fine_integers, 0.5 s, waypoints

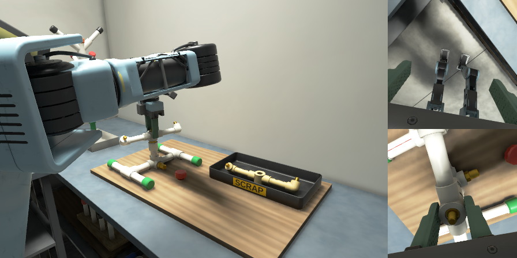R 555 -231 947, 0 1 -100, -72 -70 -1, 33. L 352 99 1053, 0 0 -100, 0 -100 0, 110. Base. Camera -303 -540 1235, 94 17 -30, 17 -98 -4
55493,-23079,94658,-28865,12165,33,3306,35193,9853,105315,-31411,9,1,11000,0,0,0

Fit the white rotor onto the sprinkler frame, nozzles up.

55455,-23061,94381,-28867,12167,32,5306,35183,9861,105316,-31412,8,1,11000,-2,0,0
